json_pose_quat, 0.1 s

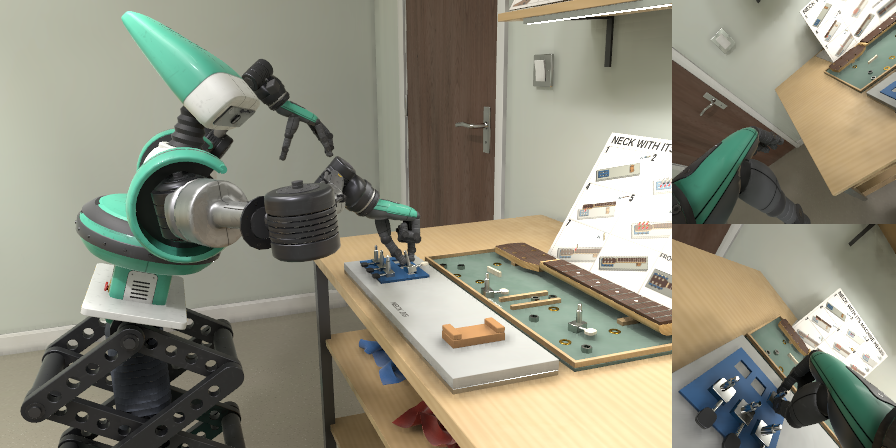R 511 -164 59, 21 -14 -97, 97 18 19, 0, tips 15 37 124, 16 56 126, 6 45 63, -10 43 56, -22 42 51. L 403 230 224, 0 0 -100, -100 0 0, 96, tips 15 12 123, 21 -106 124, 4 -106 125, -13 -107 122, -28 -104 102. Base. Camera 88 -1277 432, 24 94 -25, 97 -26 -5
{"right": {"position": [0.511, -0.164, 0.059], "rotation": [0.128, 0.641, 0.757, 0.015], "gripper": 0.000, "thumb": [0.015, 0.037, 0.124], "index": [0.016, 0.056, 0.126], "middle": [0.006, 0.045, 0.063], "ring": [-0.010, 0.043, 0.056], "little": [-0.022, 0.042, 0.051]}, "left": {"position": [0.403, 0.230, 0.224], "rotation": [0.001, -0.708, 0.706, 0.001], "gripper": 0.096, "thumb": [0.015, 0.012, 0.123], "index": [0.021, -0.106, 0.124], "middle": [0.004, -0.106, 0.125], "ring": [-0.013, -0.107, 0.122], "little": [-0.028, -0.104, 0.102]}, "base": [0.000, 0.000, 0.000]}

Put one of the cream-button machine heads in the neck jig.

{"right": {"position": [0.514, -0.169, 0.056], "rotation": [0.058, 0.650, 0.758, 0.019], "thumb": [0.015, 0.043, 0.122], "index": [0.017, 0.048, 0.123], "little": [-0.022, 0.042, 0.050]}}
